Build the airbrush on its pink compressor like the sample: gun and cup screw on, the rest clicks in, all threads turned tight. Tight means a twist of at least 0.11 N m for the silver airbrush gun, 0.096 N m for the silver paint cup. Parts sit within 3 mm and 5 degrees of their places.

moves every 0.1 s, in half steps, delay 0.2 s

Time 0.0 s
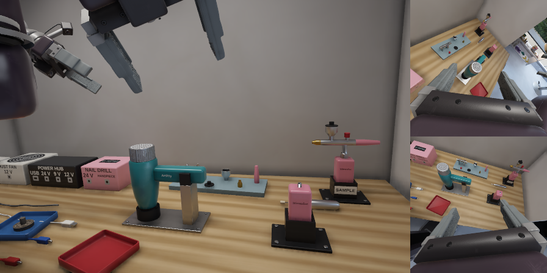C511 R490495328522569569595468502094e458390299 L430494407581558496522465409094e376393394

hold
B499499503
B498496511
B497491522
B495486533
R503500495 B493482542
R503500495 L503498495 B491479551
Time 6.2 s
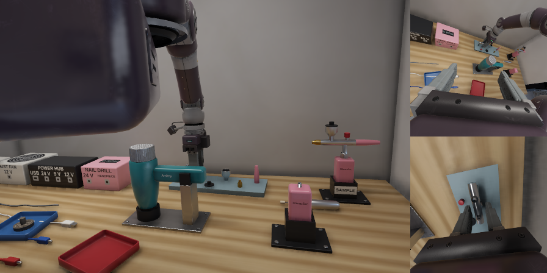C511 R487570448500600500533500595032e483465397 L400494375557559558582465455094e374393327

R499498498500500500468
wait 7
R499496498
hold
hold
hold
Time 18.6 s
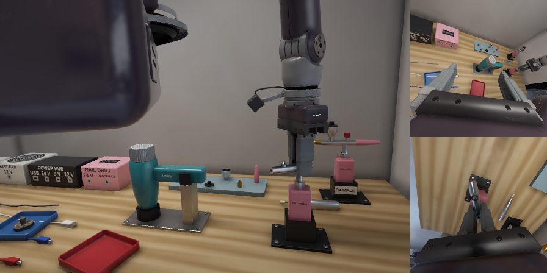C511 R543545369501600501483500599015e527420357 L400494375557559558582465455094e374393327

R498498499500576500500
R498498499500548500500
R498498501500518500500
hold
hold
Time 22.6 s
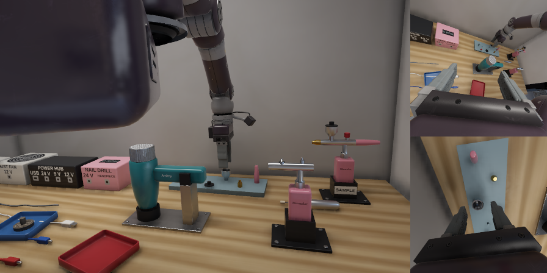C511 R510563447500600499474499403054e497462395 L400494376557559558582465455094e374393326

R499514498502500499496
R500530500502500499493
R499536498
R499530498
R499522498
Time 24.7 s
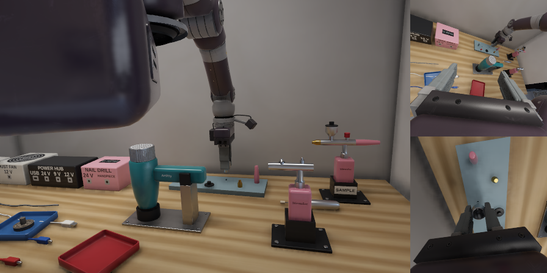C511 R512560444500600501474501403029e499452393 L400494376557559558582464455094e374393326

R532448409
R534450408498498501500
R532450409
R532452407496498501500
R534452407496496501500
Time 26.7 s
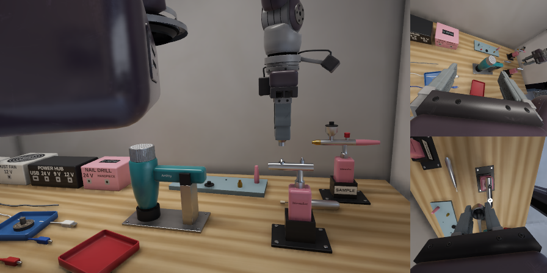C511 R536529379500600500478500402029e516408357 L400494375557559558582465455094e374393327

R489508466
R494510479
R498512492
R500516500
R498516501
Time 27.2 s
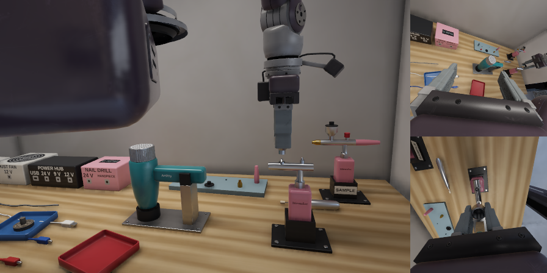C511 R534532371500600500478500402029e517409355 L400494375557558558582465455094e374393327

R498510499
hold
R499500498502500499500
hold
hold
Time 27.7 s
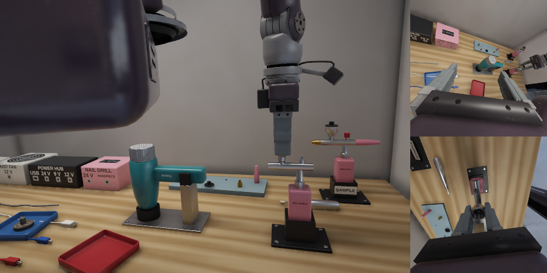C511 R534535371500600500478500402029e518411356 L400494375557558558582465455094e374393327

R500500500500550500500
R500500500500598500500
R498500499500614500500
R498500499500618500500
R498500499500618500500
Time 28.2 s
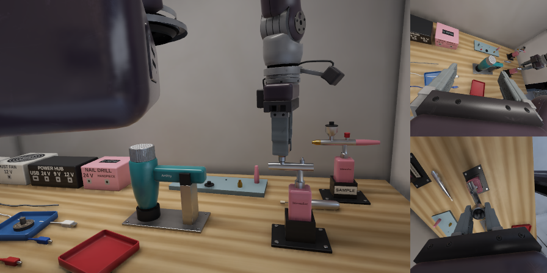C511 R534535371500600500436500423029e518411356 L400494375557558558582465455094e374393327

R498500499500618500500
R498500499500616500500
R498500499500618500500
R498500499500618500500
R498500499500618500500
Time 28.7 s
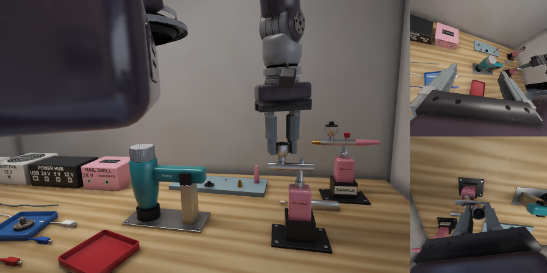C511 R534535371500600500403500523029e518411356 L400494375557558558582465455094e374393327

R498500499500618500500
R498500501498616501500
R500500500498616501500
R499500498500616500500
R499500498500618500500
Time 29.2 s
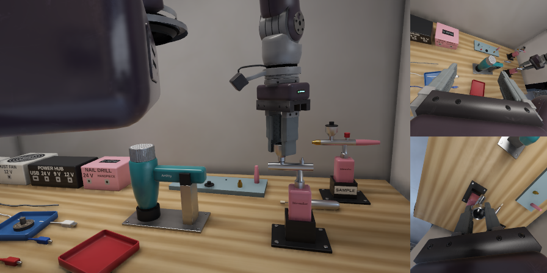C511 R534535371500600500477500597029e518411356 L400494375557558558582465455094e374393327

R498500499500618500500
R498500501500618500500
R500500500500616500500
R500500500500616500500
R499500498500618500500
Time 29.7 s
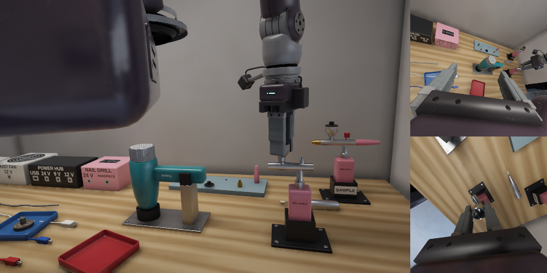C511 R534535371500600500577500564029e518411356 L400494375557558558582465455094e374393327

R499500498500618500500
R500500500500610500500
R500500500500568500500
R500500500500524500500
R499500498500504500500
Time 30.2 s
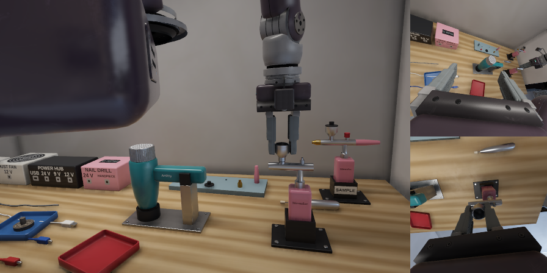C511 R534535371500600500596500472029e518411356 L400494375557558558582465455094e374393327

hold
hold
R500500500500500500510
R500500500500500500509
hold
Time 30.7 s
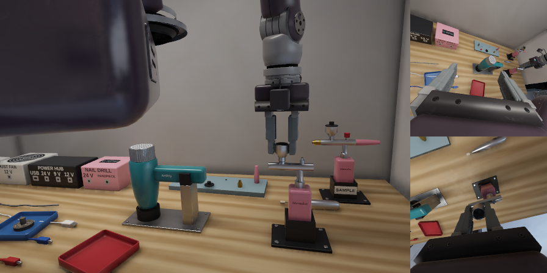C511 R534535371500600500592500461029e518411356 L400494375557558558582465455094e374393327

hold
R498498499500492500500
R498498499500452500500
R498498499500412500500
R498498499500392500500
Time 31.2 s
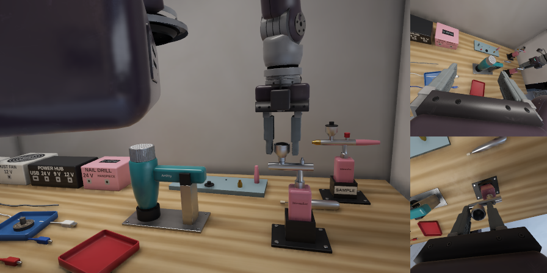C511 R534535371500600500593500464038e518411356 L400494375557559558582465455094e374393327

R498498499501388502500
R498498499501388502500
R499498498500388500500
R499498498500390500500
R498498499500388500500
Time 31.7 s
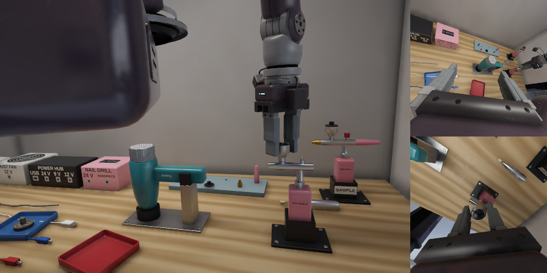C511 R534535371499600500583500556038e518411356 L400494375557559558582465455094e374393327

R498498499500388500500
R498498499500388500500
R499498498501388502500
R499498496501388502500
R499498496500388500500
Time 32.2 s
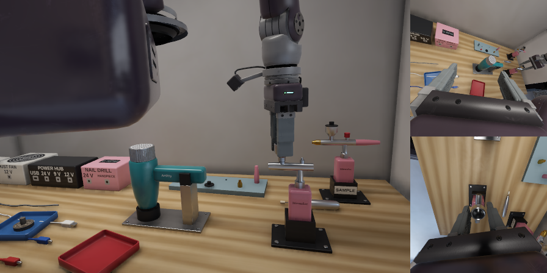C511 R534535371500600500482500598038e518411356 L400494375557558558582465455094e374393327

R499498498502390499500
R498498499500388500500
R499498498500388500500
R499498498500388500500
R499498498500388500500
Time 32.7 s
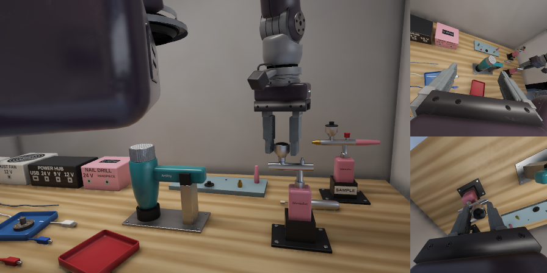C511 R534535371500600500406500533038e518411356 L400494375557558558582465455094e374393327

R499498498500390500500
R499500498500396500500
R498500499500436500500
R498498501500476500462
hold
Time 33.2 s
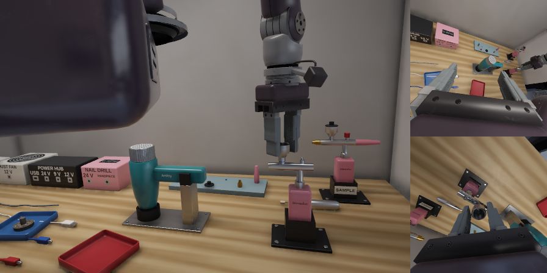C511 R534535371500600500421500439038e519411356 L400494375557558558582465455094e374393327

R499498498
hold
R499498498502510499500
R499498498502548499500
R498498499500588500500
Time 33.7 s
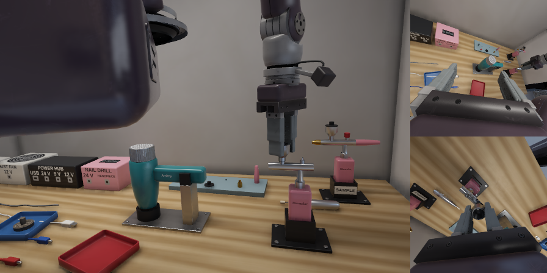C511 R534535371500600500423500436029e519411356 L400494375557558558582465455094e374393327

R498498499500608500500
R498498499500612500500
R498498499500612500500
R498498499499610498500
R498498499500612500500
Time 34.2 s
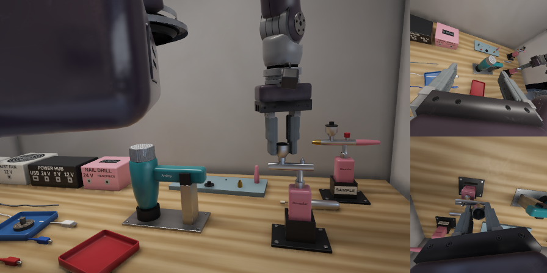C511 R534535371500600500402500518029e519411356 L400494375557559558582465455094e374393327

R499498498500612500500
R500498500500612500500
R498498501500612500500
R498498499500610500500
R498498499500612500500
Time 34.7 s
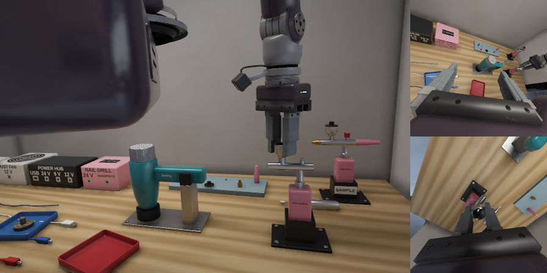C511 R534535371500600500468500595029e519411357 L400494375557559558582465455094e374393327

R498498499498612501500
R498498501498610501500
R499498498500612500500
R499498498500612500500
R498498499500612500500
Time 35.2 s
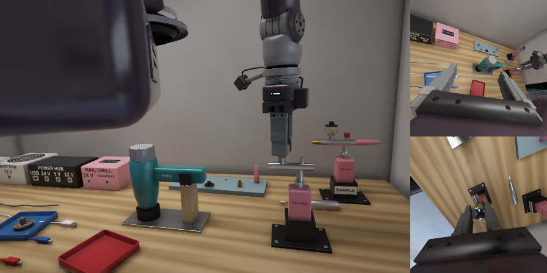C511 R534535372500600500566500575029e519411357 L400494375557559558582465455094e374393327

R498498499500612500500
R499498498500612500500
R499498498500604500500
R498498499500566500500
hold
